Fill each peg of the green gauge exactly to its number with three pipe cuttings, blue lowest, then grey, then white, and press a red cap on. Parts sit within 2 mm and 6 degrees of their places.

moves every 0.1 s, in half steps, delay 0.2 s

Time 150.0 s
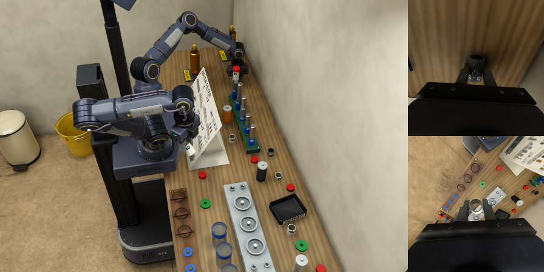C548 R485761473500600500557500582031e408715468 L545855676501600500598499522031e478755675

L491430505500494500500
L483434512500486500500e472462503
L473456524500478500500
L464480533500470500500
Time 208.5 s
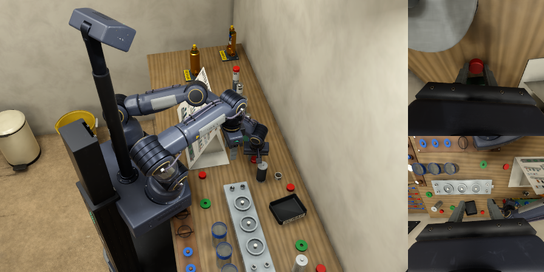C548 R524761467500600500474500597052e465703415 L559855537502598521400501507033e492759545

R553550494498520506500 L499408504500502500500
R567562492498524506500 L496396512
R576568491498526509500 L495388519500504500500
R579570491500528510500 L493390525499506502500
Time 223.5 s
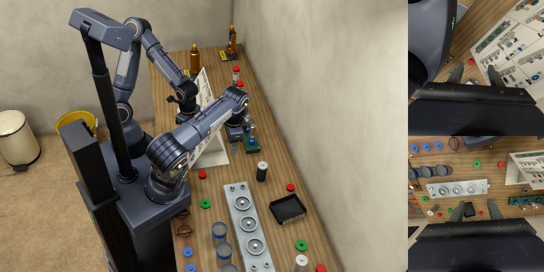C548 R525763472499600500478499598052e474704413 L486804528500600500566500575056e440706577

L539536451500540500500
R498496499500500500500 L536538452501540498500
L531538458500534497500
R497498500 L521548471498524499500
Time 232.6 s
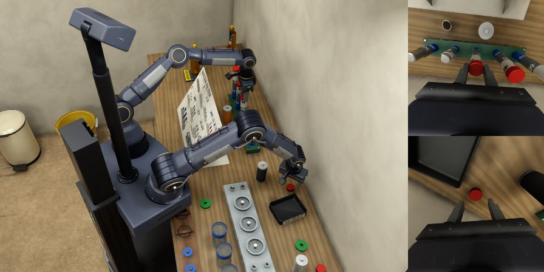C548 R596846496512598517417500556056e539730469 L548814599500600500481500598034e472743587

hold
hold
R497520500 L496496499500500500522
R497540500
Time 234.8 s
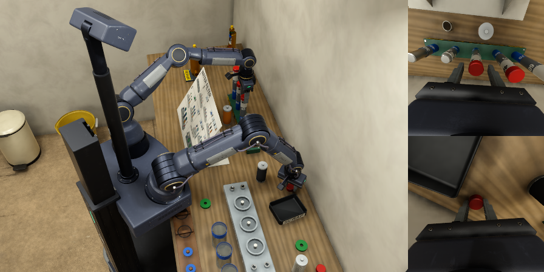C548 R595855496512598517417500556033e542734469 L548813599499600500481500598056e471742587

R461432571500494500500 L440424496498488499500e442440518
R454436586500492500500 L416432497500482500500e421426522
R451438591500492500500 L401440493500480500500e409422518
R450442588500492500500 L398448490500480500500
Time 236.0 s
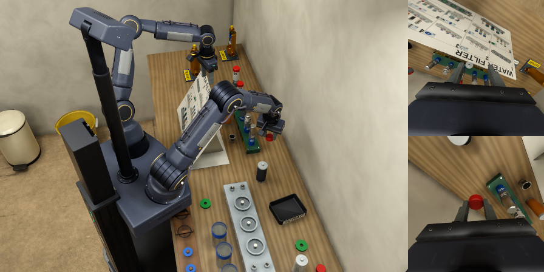C548 R571817544510598518410501544033e517714490 L498780595501600500448500585056e419704583

R449484597500492500500e474518559 L391466490499478502500
R446500600500492500500e476528565 L392466488500478500500
R449504600502492501500e477534564 L389466489499478502500
R457506583502492501500e483534553 L392466488499478502500
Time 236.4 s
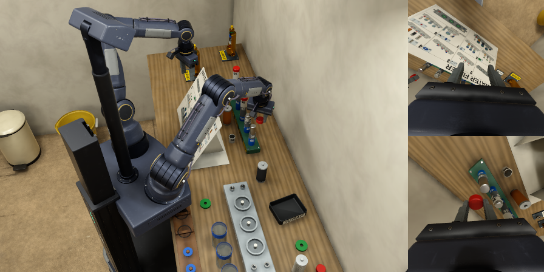C548 R561811564508598519407501538033e511717502 L476773593500600500435500576056e399698570

R466506565503494500500e488528541 L393466489499478502500
R480504535501496498500e494516523 L393466489500478500500
R493500512 L396468489500480500500
R498498499 L409470489500482500500
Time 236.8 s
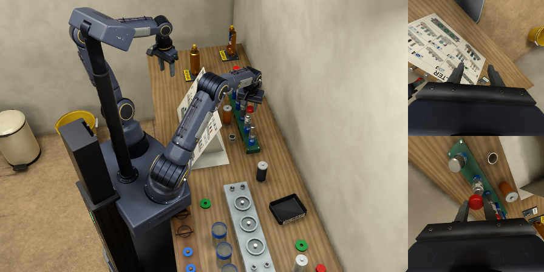C548 R553813581507598519406501533033e508723510 L451766591501600500423501563056e384696551

L428476491500486503500
L458486495500492503500
hold
hold
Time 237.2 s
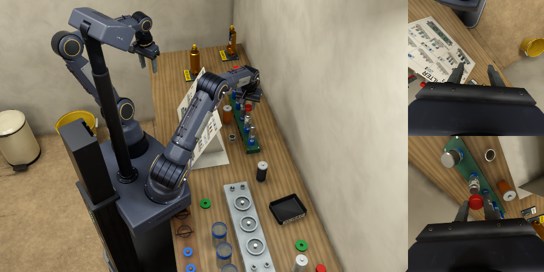C548 R553812581507598519405501533033e508723511 L437761590501600500417501556056e377698539

hold
hold
L498498496
R501498496
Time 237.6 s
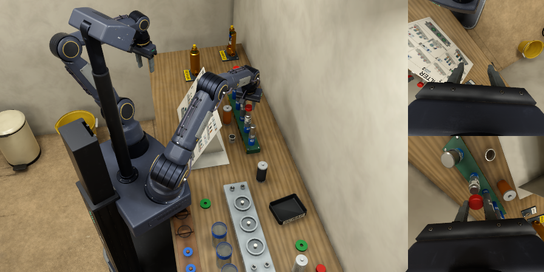C548 R553812581507598519405501533033e509723511 L436761590500600500417500555056e377698539

R502498494
hold
hold
hold
R497508490
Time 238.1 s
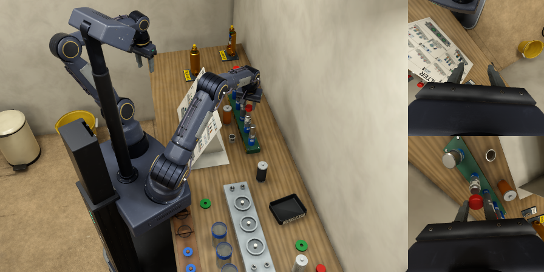C548 R553812581507598519405501533033e509723510 L436761590500600500417500555056e377698539

R497518485
R497522485502502501500
R497522490
R498524493
R498528496
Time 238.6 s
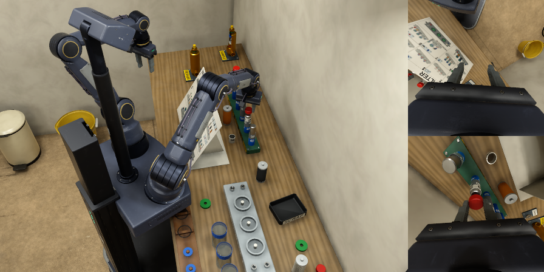C548 R553816579507598520406500533033e509722510 L436761590500600500417500555056e377698539

R500526497
R501522498
R500520497
R498518499
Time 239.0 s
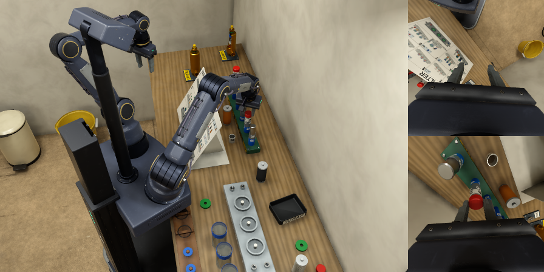C548 R553821578507598520406500533033e511725511 L436761590500600500417500555056e377698539

R500522497
R500526497
hold
hold
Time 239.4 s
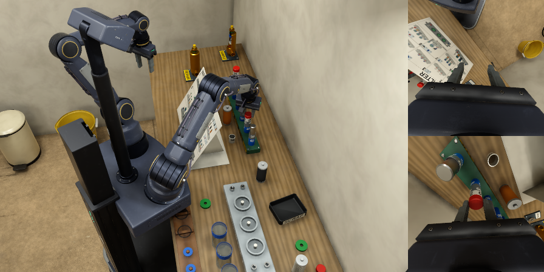C548 R553822579507598521406500533033e511725511 L436761590500600500417500555056e377698539

hold
R500510497
R500498497
R498494499
hold
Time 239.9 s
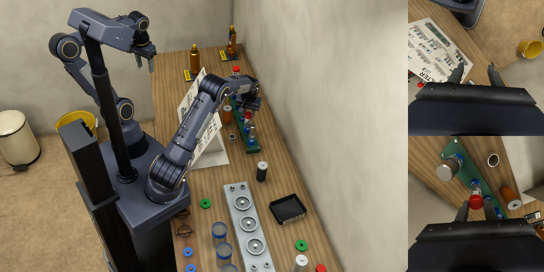C548 R553822578507598520406500533033e511725511 L436761590500600500417500555056e377698539

hold
hold
hold
R498494499500500500523
hold
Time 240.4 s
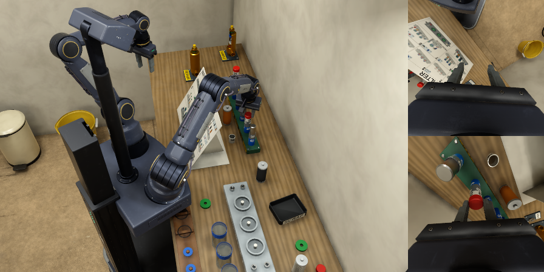C548 R553822578507598520406500534033e510725511 L436761590500600500417500555056e377698539

hold
hold
hold
hold
hold
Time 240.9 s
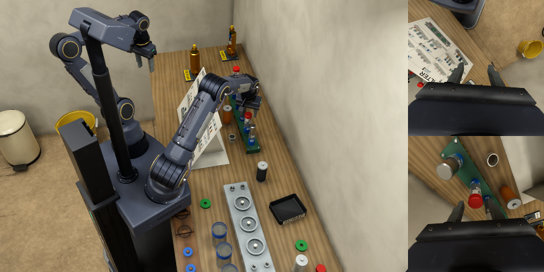C548 R553822579507598520406500533056e510724511 L436761590500600500417500555056e377698539

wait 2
R498470496500498500496
R498444496500494500500
R494442495499482502500
R488464493497470500500
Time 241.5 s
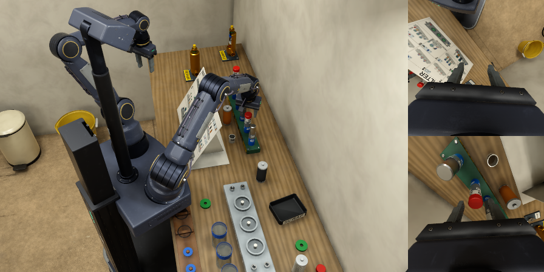C548 R552818578507598520405500533056e510722509 L436761590500600500417500555056e377698539

R486486492496464502500
R486496492497462500500
R486502489496460499500
R485502490496460499500
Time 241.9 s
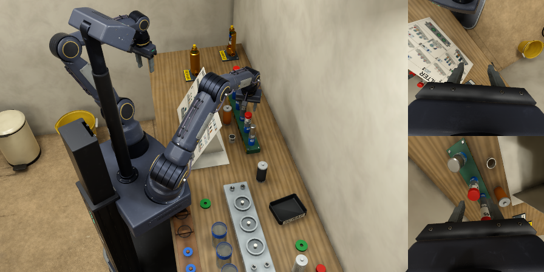C548 R550812577502598519400500509052e512721506 L436761590500600500417500555056e377698539

R485502490494458501500
R486502492497460500500
R486502489496460499500
R486500489496462499500
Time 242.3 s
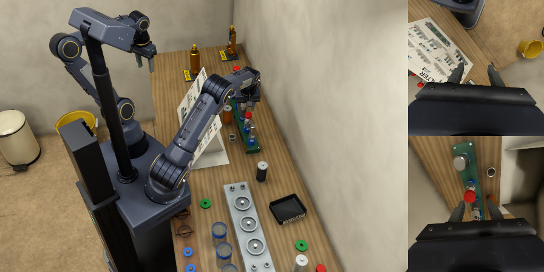C548 R548813576497599515401500483052e514722505 L436761590500600500417500555056e377698539

R486502489496460499500
R487502490497460498500
R485502490497460498500
R486500492497462498500
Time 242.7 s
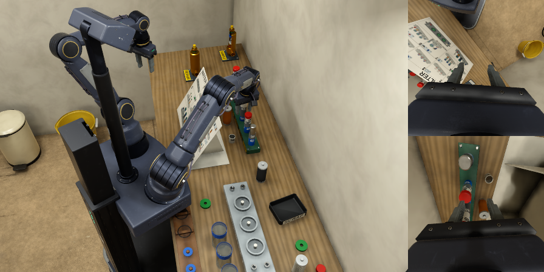C548 R545813574494599512410500456052e515722504 L436761590500600500417500555056e377698539

R487500490497460498500
R487502490497460498500
R486502489497460498500
R486502489497460498500
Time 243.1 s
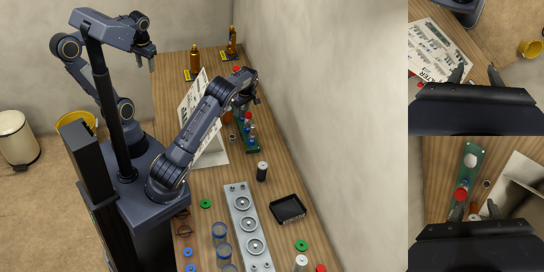C548 R542814573493600507426500433052e516723504 L436761590500600500417500555056e377698539

R487502490498460496500
R487502490500460497500
R487508490500460497500
R487516490498460496500e499502504
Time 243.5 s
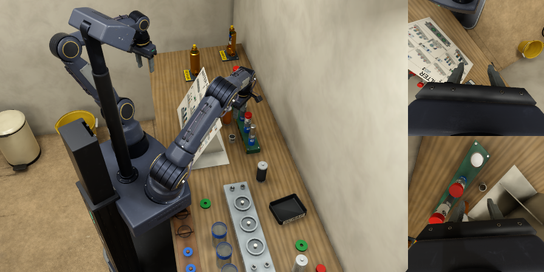C548 R540814571494600504448500415052e517722503 L436761590500600500417500555056e377698539

R489530491498460496500e500508510
R489540491498460496500
R487552490498460496500
R488552493501460496500
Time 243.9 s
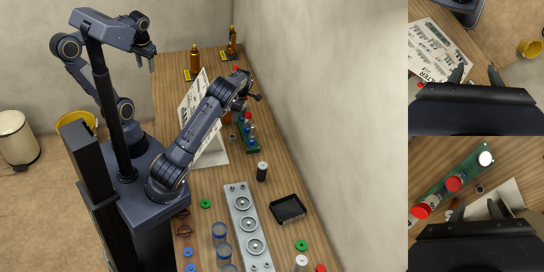C548 R537819570496600501474500403052e517724504 L436761590500600500417500555056e377698539

R487554490501460496500
R487554490501460496500
R489548491500466497500
R492538494500472497500
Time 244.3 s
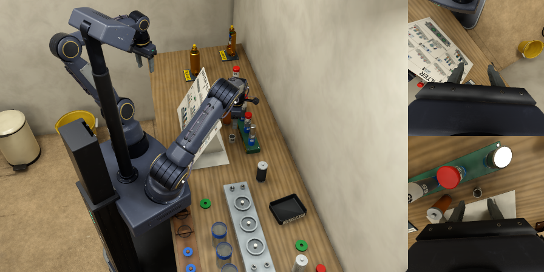C548 R535831568499600500506500400052e519728506 L436761590500600500417500555056e377698539

R495522496501484498500
hold
hold
R500498497500500500500
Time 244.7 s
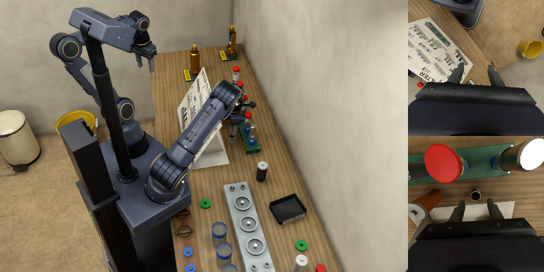C548 R534837568500600500519500402052e520730507 L436761590500600500417500555056e377698539

R498502496
R497522498
R497546498
R498556499
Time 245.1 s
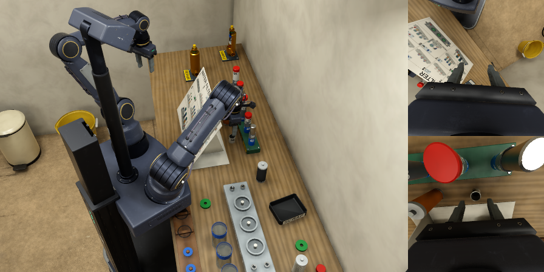C548 R534838567500600500519500402052e520731508 L436761590500600500417500555056e377698539

R500552497500500500460
R500542497501500498460
R500534497501502498460
R498518499500502500460
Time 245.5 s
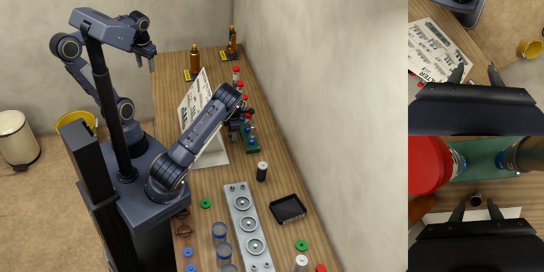C548 R533849567500600500519500402044e522737511 L436761590500600500417500555056e377698539

R498506499500500500468
hold
hold
hold
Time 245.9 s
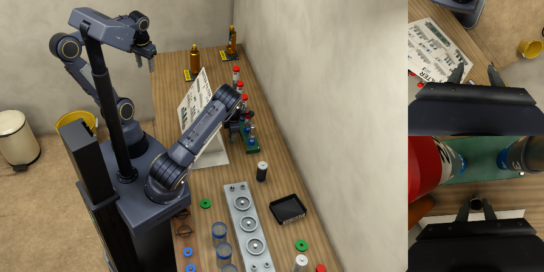C548 R533851568501600500519500402031e522738512 L436761590500600500417500555056e377698539

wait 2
R498476499
R500444497
R504410498502506501500
R507402495500512500500
R512416494500524500500
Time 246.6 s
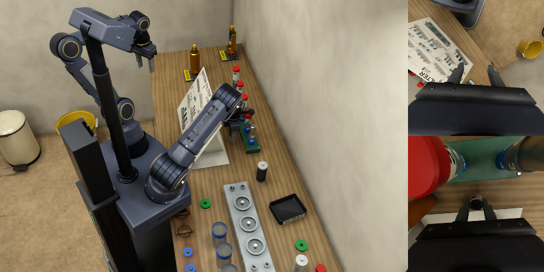C548 R534844568500600500518500402031e521732508 L436761590500600500417500555056e377698539

R516440492499534502500
R522452492499540502500
R523456490500540500500
R523456490500540500500
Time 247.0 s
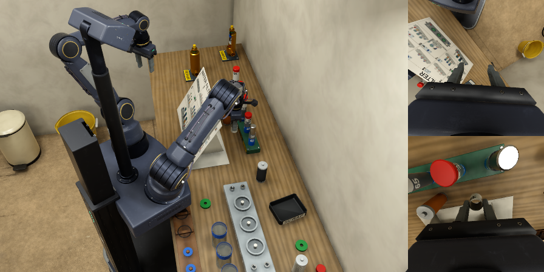C548 R536828567500600500500500400031e519725504 L436761590500600500417500555056e377698539

R523456490500540500500
R522458492500540500500
R522458492500540500500
R522458492500540500500
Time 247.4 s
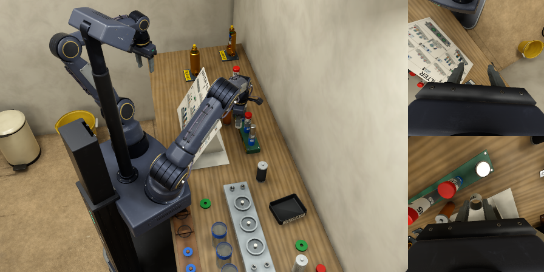C548 R541820565500600500472500404031e517721501 L436761590500600500417500555056e377698539

R525460491500542500500e487488497
R522464492500542500500
R522472492500540500500
R520482491500538500500
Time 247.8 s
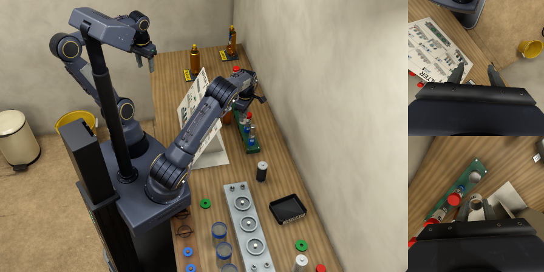C548 R547811564500600500442500419031e515719500 L436761590500600500417500555056e377698539

R523490490500538500500
R523492490500540500500
R522494492500540500500
R520494491500538500500
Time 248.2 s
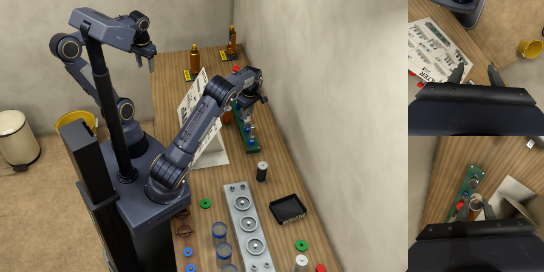C548 R551808562499600500424500435031e515719500 L436761590500600500417500555056e377698539

R516496492500532500500
R509498495500520500500
R502498497
hold
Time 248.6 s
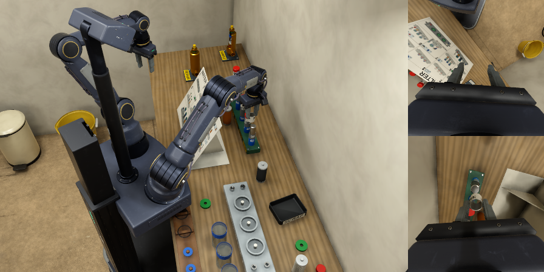C548 R555807561499600500410500455031e515719500 L436761590500600500417500555056e377698539

hold
R503504487
R507510478500498497500
R507514478
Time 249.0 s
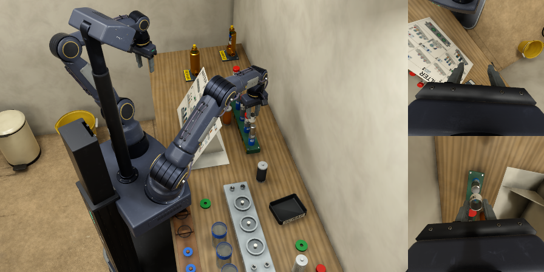C548 R555807561499600500410499457031e515719500 L436761590500600500417500555056e377698539

R504518485
R502522491
R501528496
R498534499
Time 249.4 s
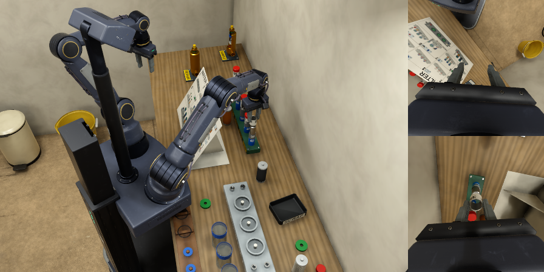C548 R556811558501600500410500456031e516719499 L436761590500600500417500555056e377698539

R498540499
R498542499
R498542499
R498534499
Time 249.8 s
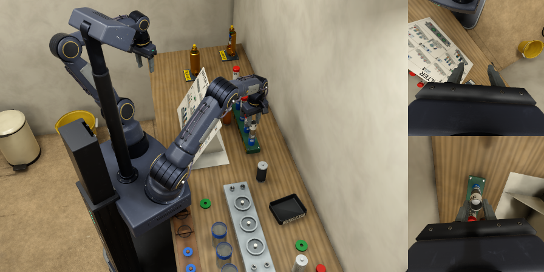C548 R556819557501600500410500456032e518722501 L436761590500600500417500555056e377698539

R498522499500500500521
hold
hold
hold
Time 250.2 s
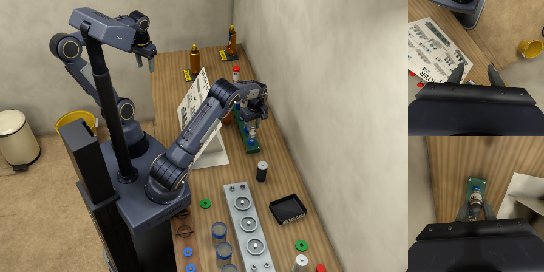C548 R556824557500600500410500456033e519724502 L436761590500600500417500555056e377698539

hold
hold
R498468499500500500504
R500438497
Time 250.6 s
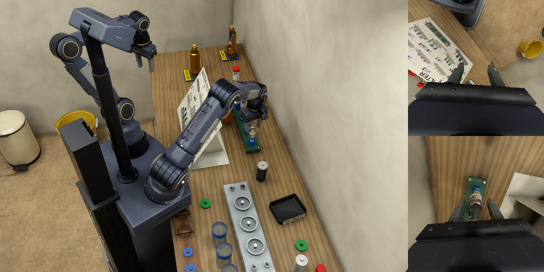C548 R556825557500600500410500456052e519724502 L436761590500600500417500555056e377698539

R504420488502504501500
R508428471500510500500
R519456444500522500500
R527490421500530500500
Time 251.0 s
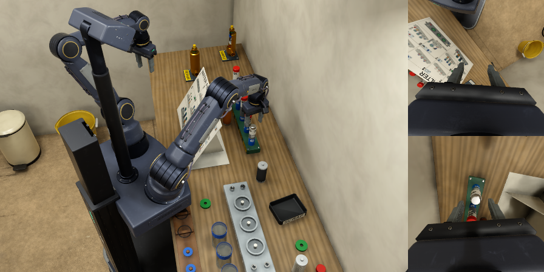C548 R557811555500600500409500459056e517718497 L436761590500600500417500555056e377698539

R534514402500536500500
R534518396500538500500
R535518395500540500500e505484458
R535518395500540500500e505488461
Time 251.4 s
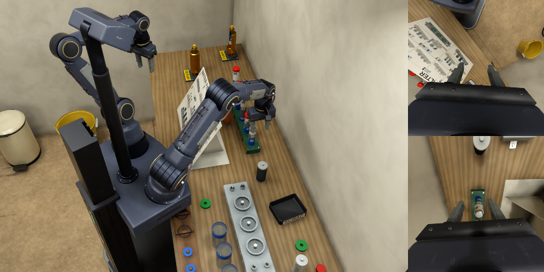C548 R563812537500600500402500482056e517713487 L436761590500600500417500555056e377698539

R534518396500540500500e507492462
R535520395500540500500
R535520395500540500500
R535520395500540500500
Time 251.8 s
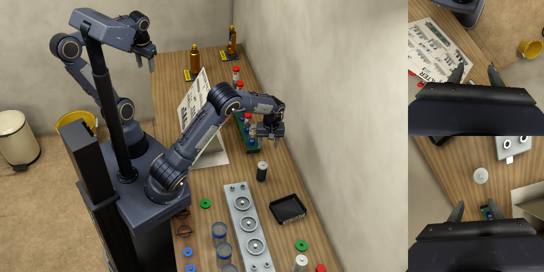C548 R571816516500600500401500510056e519711479 L436761590500600500417500555056e377698539

R535520398500540500500
R535522395500540500500
R535522395500540500500
R535524395500540500500
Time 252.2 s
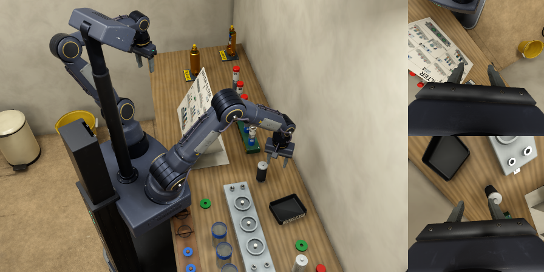C548 R578821495500600500407500538056e522712471 L436761590500600500417500555056e377698539

R534526396500540500500
R535528395500540500500
R536528393500540500500
R535528395500540500500
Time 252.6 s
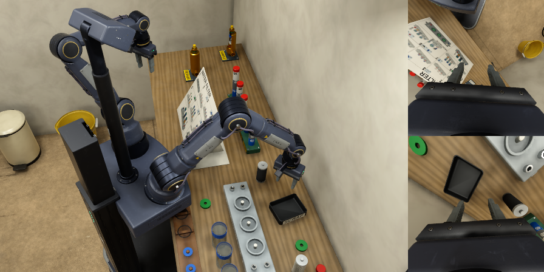C548 R586827471500600501424499565056e527715465 L436761590500600500417500555056e377698539

R532526398500540500500
R532526398498540499500
R535526395498540499500e534540473 L497500500
R535528398500538500500e535546472
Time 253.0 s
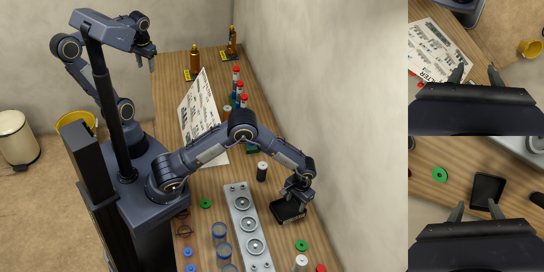C548 R592832452500600501443499582056e534722458 L436761590500600500417500555056e377698539

R536528396500540500500
R535528395500540500500
R533526394498542499500
R534526396500540497500
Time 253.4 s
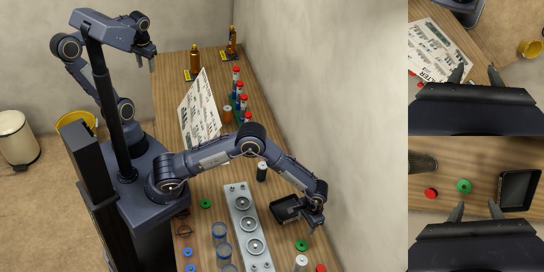C548 R600838431499600501468499595056e541732451 L437761590500600500417500555056e377698539

R535528398500540497500
R533530401500538500500
R527526417500532500500
R520520437500524500500
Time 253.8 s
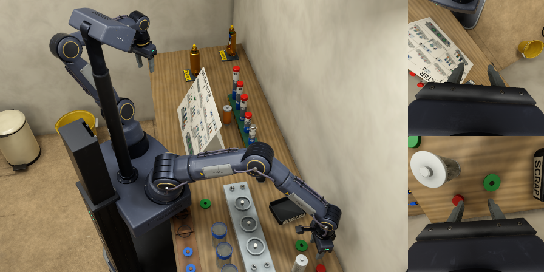C548 R607844410500600501496499600056e546747441 L437761590500600500417500555056e377698539

R512508466500514497500
hold
hold
hold
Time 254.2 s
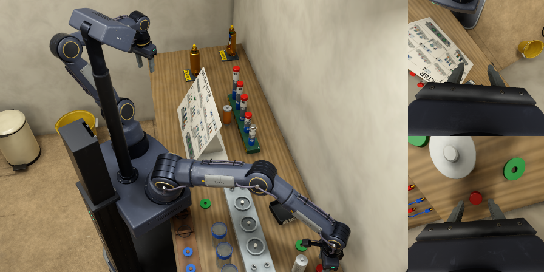C548 R610847401500600501508499600056e548755435 L437761590500600500417500555056e377698539

hold
R497498500
R496498502
hold
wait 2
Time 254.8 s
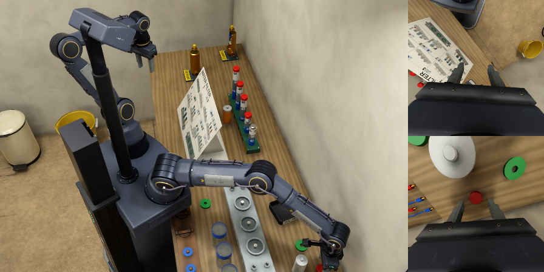C548 R610847402500600501507499600056e548755436 L437761590500600500417500555056e377698539

R497516500499500502500
R496536499
R496542499
R497530500
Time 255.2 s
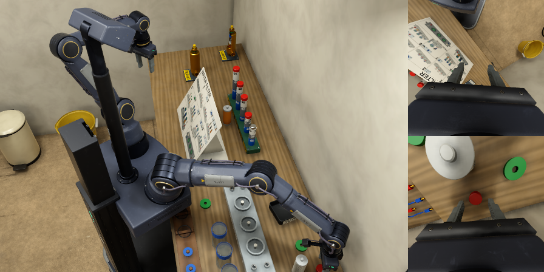C548 R610851402499600500507500600056e548758435 L437761590500600500417500555056e377698539

R499514502
R497504500
hold
R497498500500500500460
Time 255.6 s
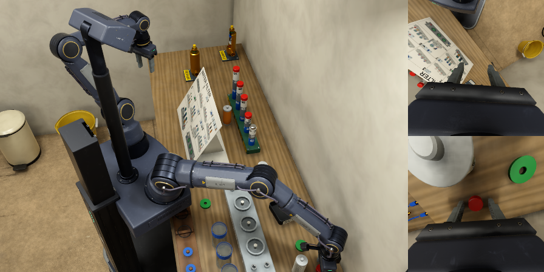C548 R610855402500600500507500600056e549761435 L437761590500600500417500555056e377698539

R497498500500500500460
R497498500500500500460
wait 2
R497496500500500500460
R497496500500500500465
